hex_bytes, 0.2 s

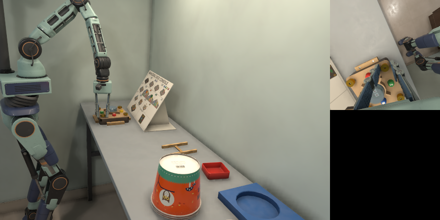R -315 480 1347, 0 100 -2, -97 0 -24, 36. Base. Camera 543, 2 31 95, 100 -7 0

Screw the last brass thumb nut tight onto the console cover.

8008008007F78016D8E35800800800
